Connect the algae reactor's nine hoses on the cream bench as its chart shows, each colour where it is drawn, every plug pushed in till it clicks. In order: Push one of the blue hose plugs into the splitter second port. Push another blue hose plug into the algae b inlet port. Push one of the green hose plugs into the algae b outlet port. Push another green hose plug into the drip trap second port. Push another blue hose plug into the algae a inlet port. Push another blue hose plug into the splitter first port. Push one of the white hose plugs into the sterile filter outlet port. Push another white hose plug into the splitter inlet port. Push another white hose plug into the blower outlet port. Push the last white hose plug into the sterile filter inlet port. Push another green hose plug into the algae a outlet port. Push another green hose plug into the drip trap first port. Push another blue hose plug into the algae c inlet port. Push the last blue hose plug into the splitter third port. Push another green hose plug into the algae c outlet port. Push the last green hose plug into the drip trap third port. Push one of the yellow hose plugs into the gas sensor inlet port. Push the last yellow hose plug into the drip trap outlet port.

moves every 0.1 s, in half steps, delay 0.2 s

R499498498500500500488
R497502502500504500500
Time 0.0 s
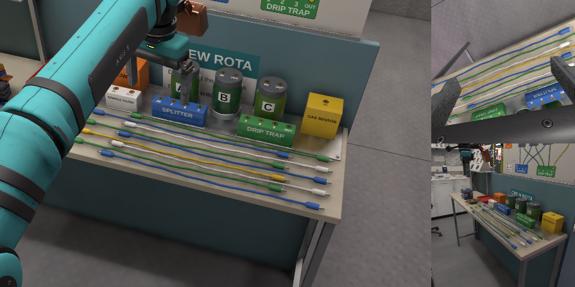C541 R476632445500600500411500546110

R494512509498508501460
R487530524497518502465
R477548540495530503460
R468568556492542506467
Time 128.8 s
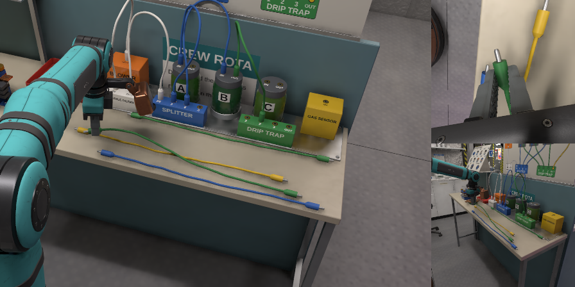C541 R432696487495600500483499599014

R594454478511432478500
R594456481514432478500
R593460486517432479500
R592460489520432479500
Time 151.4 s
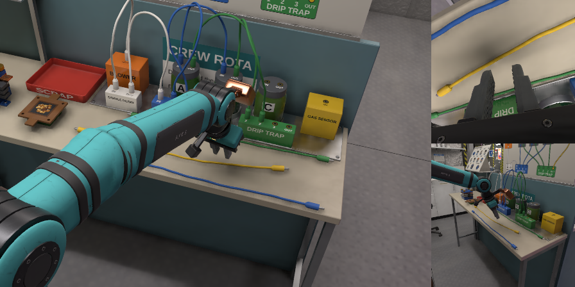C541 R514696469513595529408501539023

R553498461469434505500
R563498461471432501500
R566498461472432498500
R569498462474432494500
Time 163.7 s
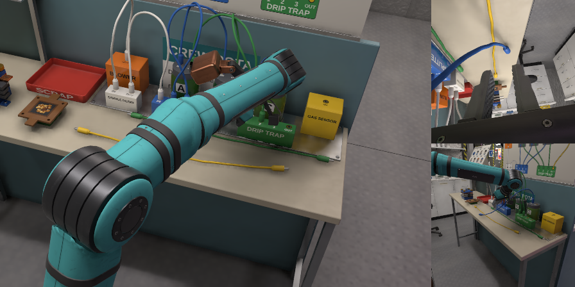C541 R498678475436576505492500400023

R381552507500494486500
R384554508500494486500
R386554508501494487500
R401554508499494488500
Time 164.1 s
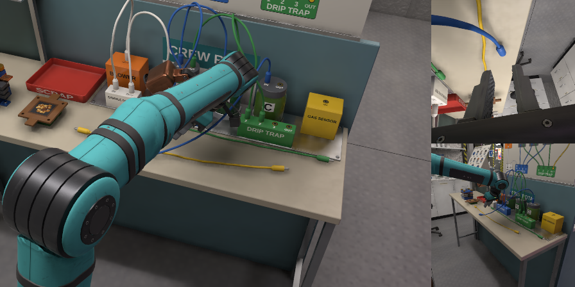C541 R477688477443582502497500400023

R420550507500496490500
R446542506
R470530502500498497500
R488518501
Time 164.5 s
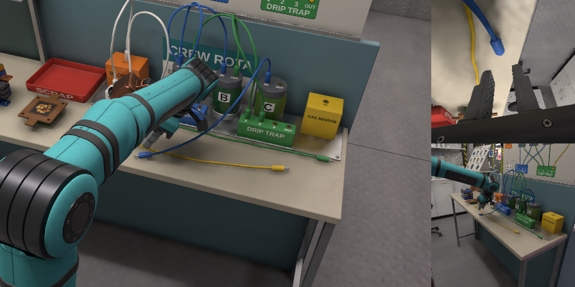C541 R463697478448585500500500400023

hold
hold
hold
hold
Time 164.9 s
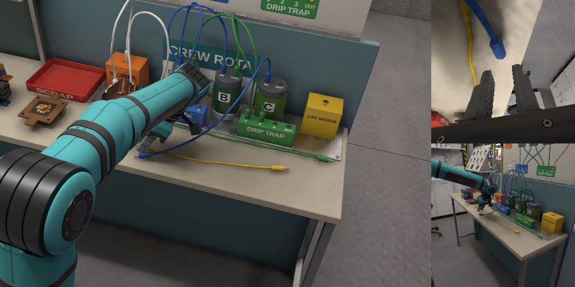C541 R460700479449586500500500400023

hold
R502498496
hold
hold
R500496497
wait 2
R503506498
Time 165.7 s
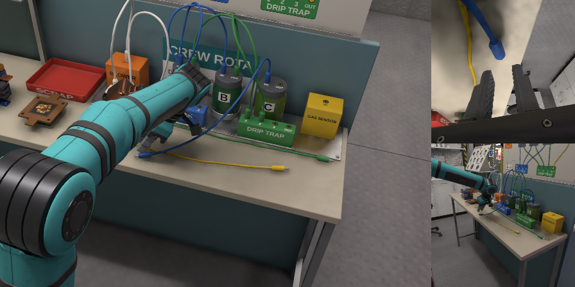C541 R460700478449586500500500400023

R505518497
R508530497
R509536496
R509534499
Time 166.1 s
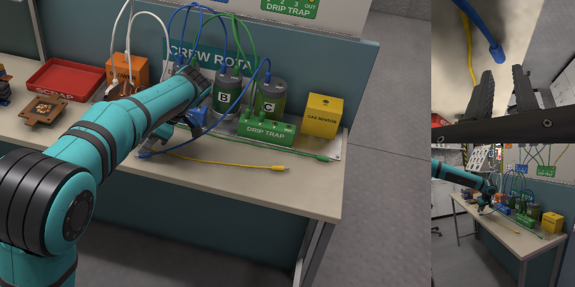C541 R461702478448586500500500400023

R506526498502502499500
hold
hold
R500498497500500500500
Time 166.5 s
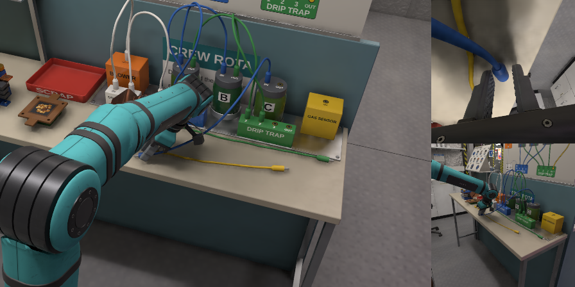C541 R462708478449586500500500400023

R502498499500500500477
hold
hold
hold
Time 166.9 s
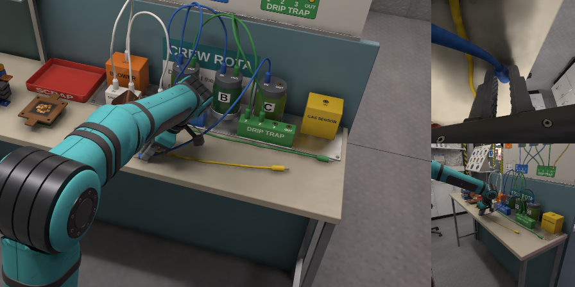C541 R462708478449586500500500400015

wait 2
R499492498
R499482498
R500466500501496494500
R503452500501490487500
